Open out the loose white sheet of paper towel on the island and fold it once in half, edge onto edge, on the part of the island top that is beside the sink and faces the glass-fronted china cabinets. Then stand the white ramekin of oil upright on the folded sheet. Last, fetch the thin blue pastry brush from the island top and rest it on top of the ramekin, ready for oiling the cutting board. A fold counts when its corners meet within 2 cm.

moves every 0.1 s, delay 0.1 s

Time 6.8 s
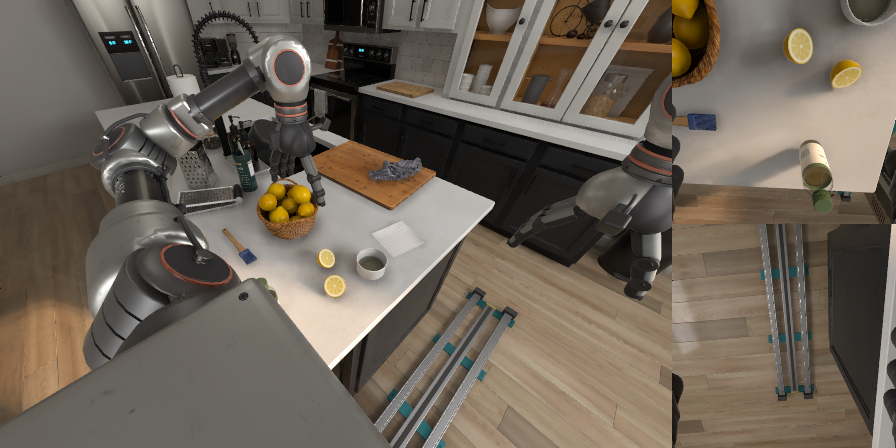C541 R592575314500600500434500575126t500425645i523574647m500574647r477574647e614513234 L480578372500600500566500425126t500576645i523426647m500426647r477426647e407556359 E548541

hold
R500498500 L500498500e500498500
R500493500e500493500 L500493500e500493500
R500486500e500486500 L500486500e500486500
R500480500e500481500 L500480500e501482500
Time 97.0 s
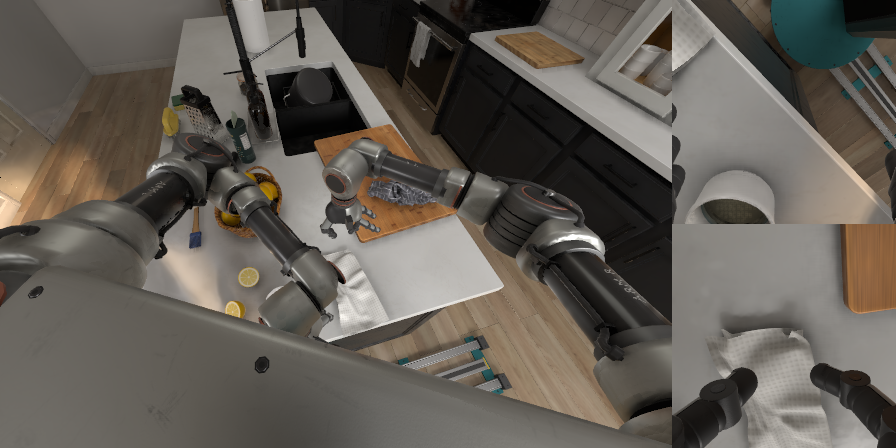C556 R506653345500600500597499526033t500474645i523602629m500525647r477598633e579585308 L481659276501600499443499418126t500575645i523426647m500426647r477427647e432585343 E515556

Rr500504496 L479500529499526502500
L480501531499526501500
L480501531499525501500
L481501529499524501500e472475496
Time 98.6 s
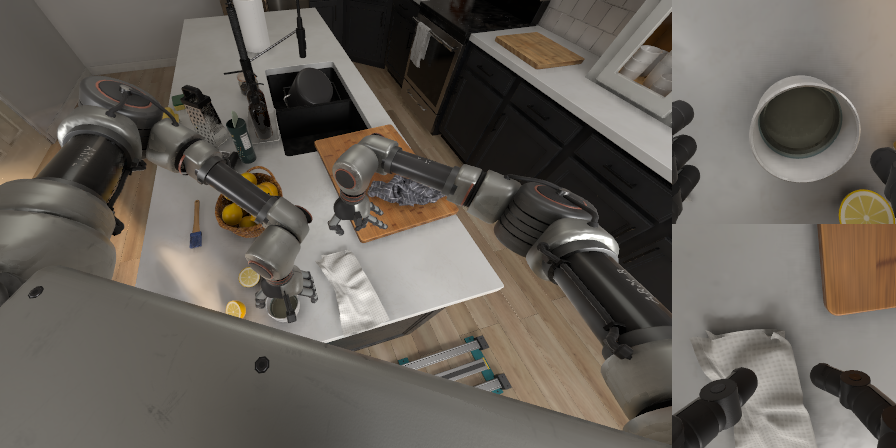C556 R514650348501600501597499526033t500474645i523602629m500525647r477599632e587583307 L473660301495600497404494471106t500563645i523439647m500439647r477440647e417564346 E515556

R533492511 L532503508501497500500t500494500i500505500m500505500r500505500
R532492512r500504497 L531503508501497500500t500497500i500501500m500501500r500501500
R530491511r500503498 L531503508501497500500t500496501i500505500m500505500r500507500
R526493509r500503497 L528506507500497500500t500502500i500501500m500501500r500502500
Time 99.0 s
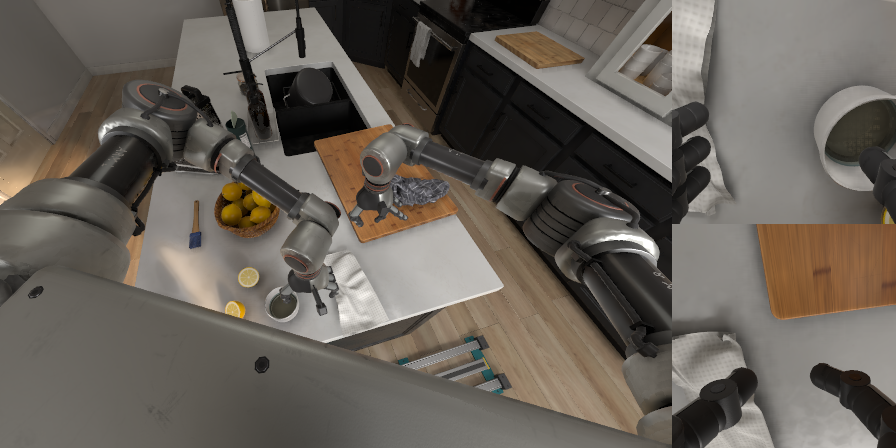C556 R528647353500600501596500527033t500474645i523602629m500525647r477601631e597580304 L487661305494600498406494467095t500558645i523445647m500445647r477444647e430567347 E515556

R520495507 L525510506500497500500t500498500
R511498504r500502498 L519514505t500487500i500506500m500506500r500506500
L514517504t500498499i500499500m500499500r500499500
R499500500 L510518503t500500499m500499500r500499500
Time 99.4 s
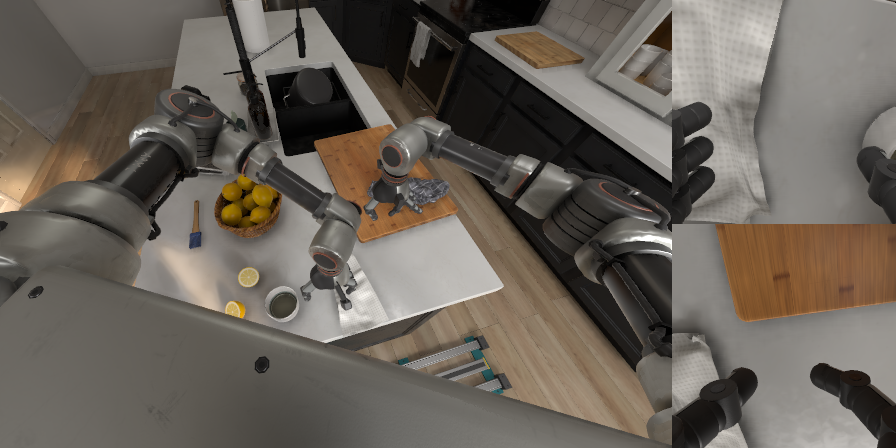C556 R535645356500600501596500527033t500474645i523602629m500525647r477600631e600579303 L496665307493600497407493464089t500555646i523448647m500448647r477448647e436570347 E515556

L508518503i500497500m500497500
L505516502
L503512501
L501510500
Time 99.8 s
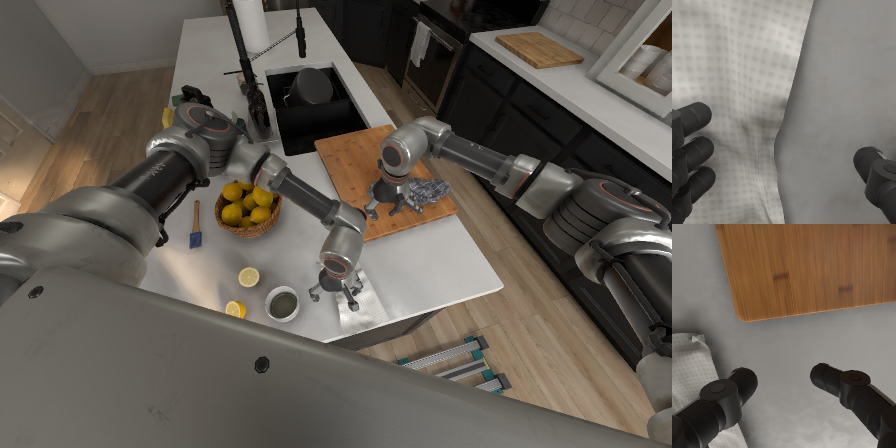C556 R536645356500600501596500527033t500474645i523602629m500525647r477601631e600579304 L500673308494600497407493464090t500555645i523447647m500447647r477447647e440576346 E515556

L500509500
L500508500
L500508500
hold
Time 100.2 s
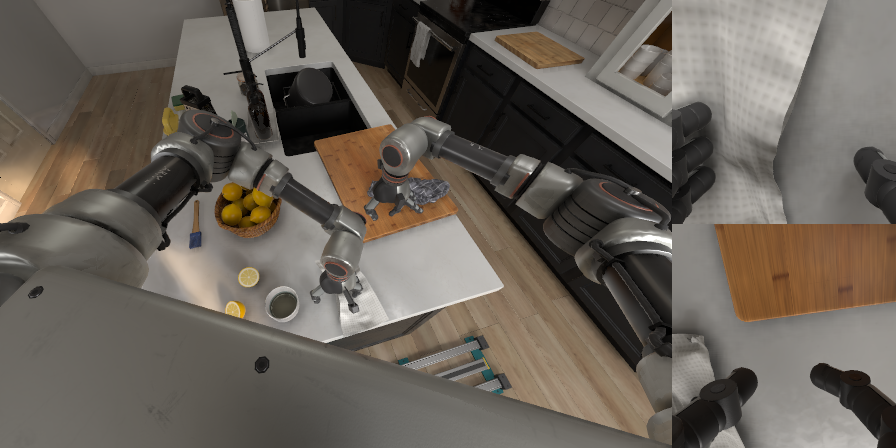C556 R536645356500600501596500527033t500474645i523602629m500525647r477601631e600579304 L500677308494600498407493464090t500555645i523447647m500447647r477447647e441579345 E515556

hold
Lr500499500
L500502500500500501500
hold
hold
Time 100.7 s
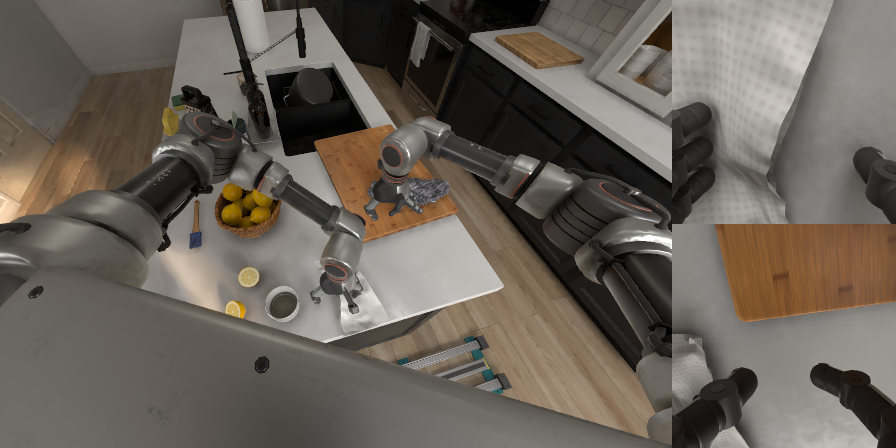C556 R535645356500600501596500527033t500474645i523602629m500525647r477601631e600579304 L500678308494600498407494464089t500554645i523447647m500447647r477447647e441579345 E515556

L505502503500502501500i500499500
L510502507500505501500
L513502509499506502500m500499500
L514502509499506502500r500498500
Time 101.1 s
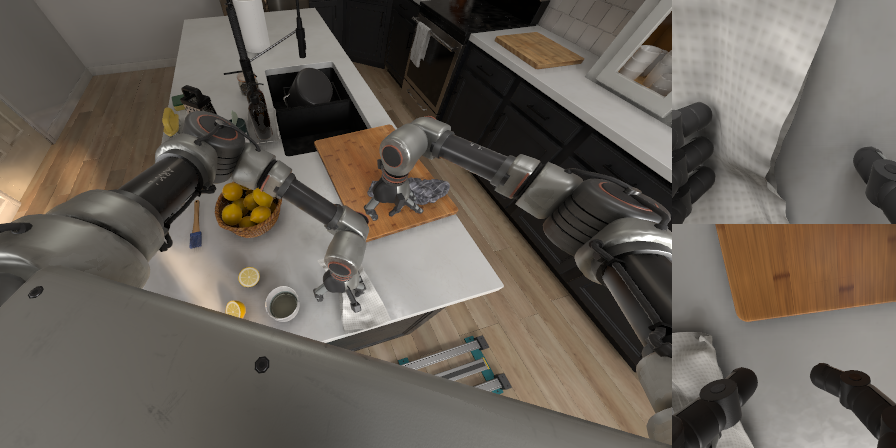C556 R536645356500600501596500527033t500474645i523602629m500525647r477601631e600579304 L504678311494600498405494469089t500554645i523448647m500447647r477447647e444578345 E515556

L514503509500506501500
L514503509500506501500i500498500
L513503509500506502500
L512503508500505502500
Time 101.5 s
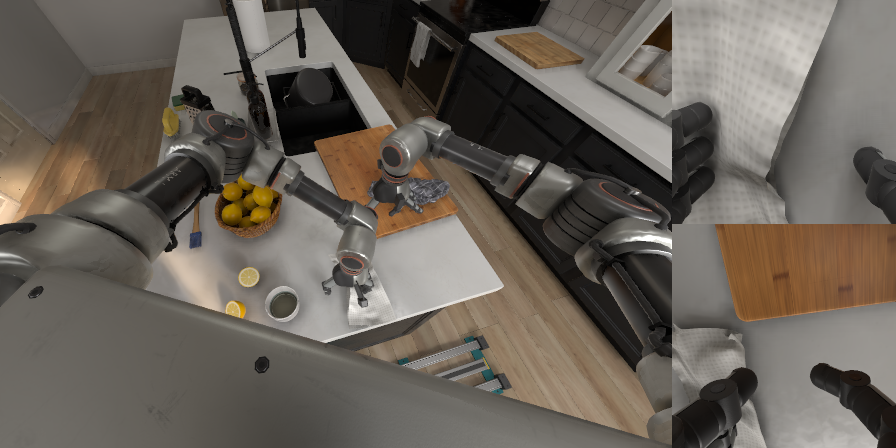C556 R536645356500600501596500527033t500474645i523602629m500525647r477601631e600579304 L510678314494600499403494478089t500554645i523447646m500447647r477447647e448578345 E515556

L507503505m500498500
hold
Li500497500
hold
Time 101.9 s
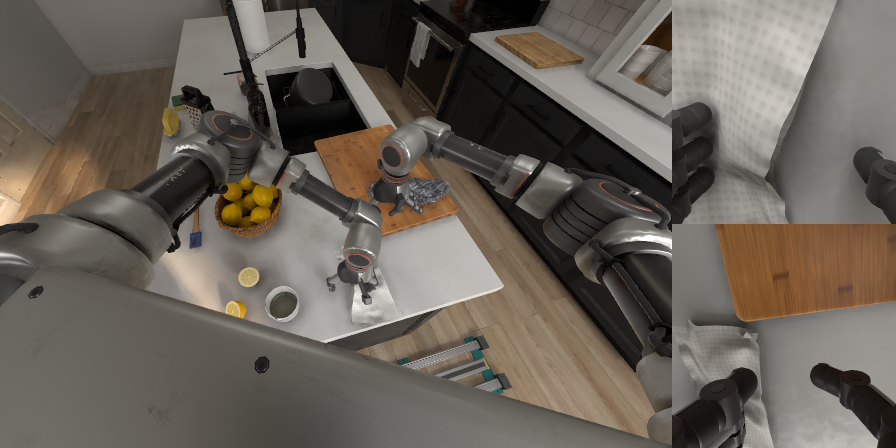C556 R535645356500600501596500527033t500474645i523602629m500525647r477601631e600579304 L512678315494600499402494480090t500554645i523447646m500447647r477447647e450578345 E515556

L500502501
L500496501
L500490501
L499484501i500501500m500501500r500501500
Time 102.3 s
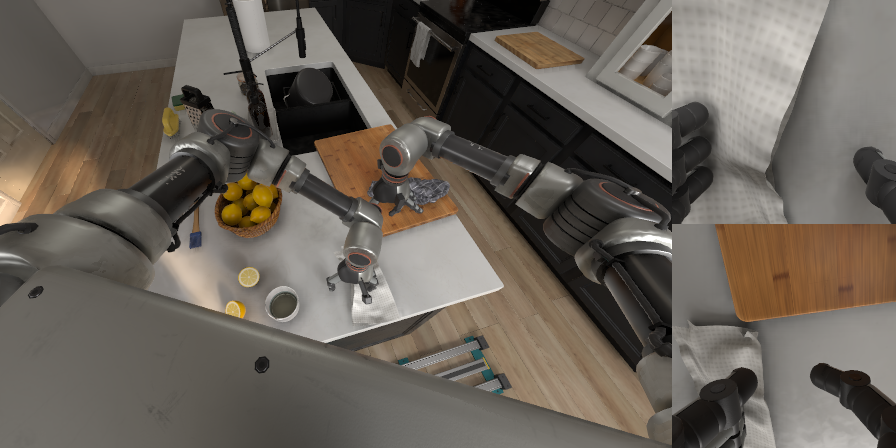C556 R535645356500600501596500527033t500474645i523602629m500525647r477601631e600579303 L511676315493600499402493480091t500554645i523445647m500446647r477446647e449577345 E515556

L496481500r500501500
L488482500
R498500499t500503500m500497500r500502498 L480485500i500501500
R493504496t500503499m500494498r500501499 L470489499499499500500
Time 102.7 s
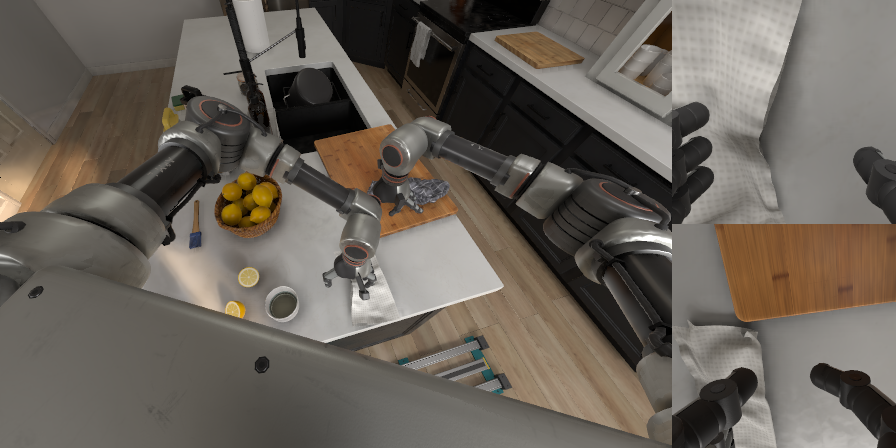C556 R535645356500600501596500527033t500474645i523602629m500525647r477601631e600579304 L508669316493600499402493480090t500554645i523446646m500446647r477446647e447572347 E515556

R488508493499500500500t500512497i500498502m500481494r500499501 L464491499499498500500
R484511490t500501500i500501500m500497500r500502498 L460491499
R481513487t500509498i500498502m500489497r500501499 L460491499500498501500
R480514486t500497502i500501500m500508503r500503497 L461492499500498501500
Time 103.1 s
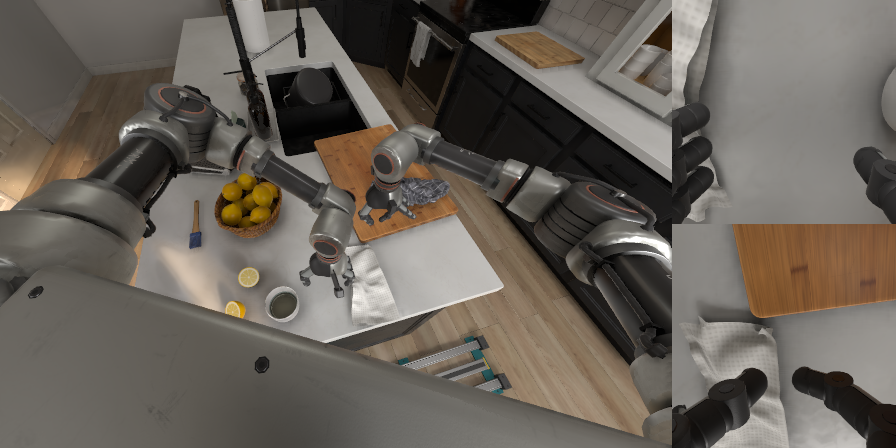C556 R530649352500600500596500527016t500480644i523602629m500514645r477600632e598581304 L492665315493600498403493478090t500554645i523446646m500446647r477446647e432567347 E515556

R480513487t500497501 L461492498500498501500
R480513487 L462492498
R480514487r500504496 L464493499499499501500e465486493
R481514487 L472494499499499501500
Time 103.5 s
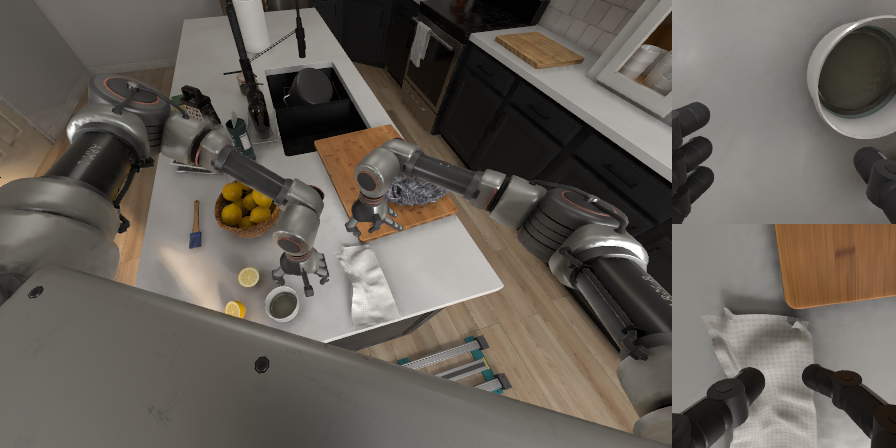C556 R521654346500600500596500527024t500478645i523602629m500520647r477600632e593585304 L475661314493600498403492476090t500554645i523446646m500446647r477446647e416563345 E515556

R480513487 L482496499500499501500
R480513487 L491498500
R481513487
R484511489
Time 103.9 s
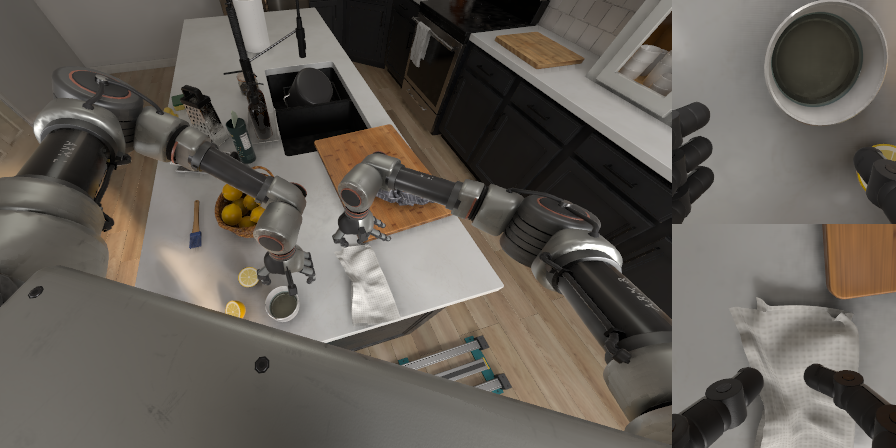C556 R511661340500600500596500527025t500478645i523602629m500520647r477600632e585590305 L468659314492600498404492474090t500554645i523446646m500446647r477446647e407559343 E515556

R487509491
R493505495
hold
R500500500
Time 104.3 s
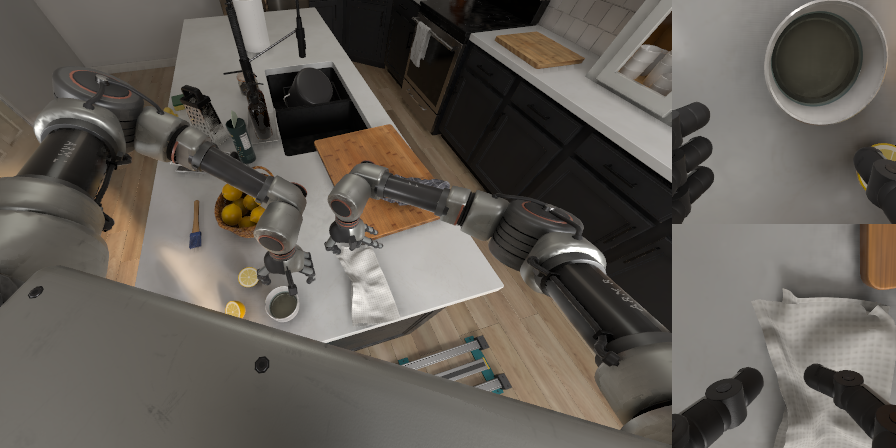C556 R508663338500600500596500527025t500478645i523602629m500520647r477600632e583591304 L468659314492600498404491474090t500554645i523446646m500446647r477446647e407559343 E515556

hold
R501501499t500497500m500503500
R506503495t500496500m500504500
R511506490500501499500m500504500
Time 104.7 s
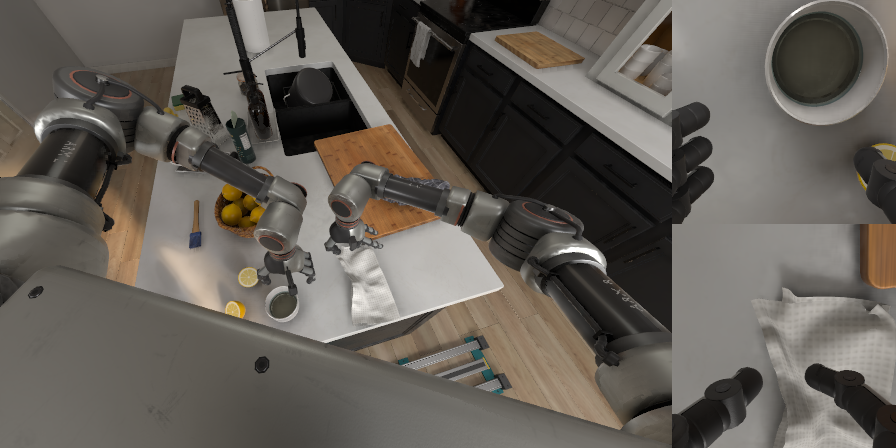C556 R508664337500600500596500527028t500476645i523602629m500522647r477600632e583591304 L468659314492600498404491474090t500554645i523446646m500446647r477446647e407559343 E515556

R515508485e516508492
R517509483
R517508486
R513506489
